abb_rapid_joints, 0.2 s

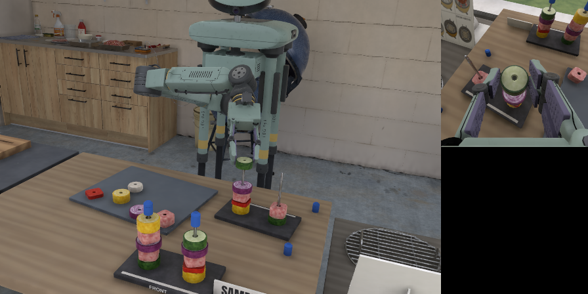R joints 39 106 -74 117 -116 72 66, 787 219 167, 75 27 -60, 33 -94 0, 42. Torso joints 585. Base. Camera 1672 429 526, -89 -28 -35, -31 95 5
MoveAbsJ [39.4,105.5,-73.8,116.8,-116.3,72.1,66.3], vmax, fine, tool0;
g_MoveTo 42.4;
Set_torso [584.7];
Set_base [0.0,0.0,0.0];

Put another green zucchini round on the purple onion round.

MoveAbsJ [39.5,103.8,-76.2,118.4,-119.4,71.3,68.1], vmax, fine, tool0;
g_MoveTo 39.9;
Set_base [-0.1,0.0,0.0];
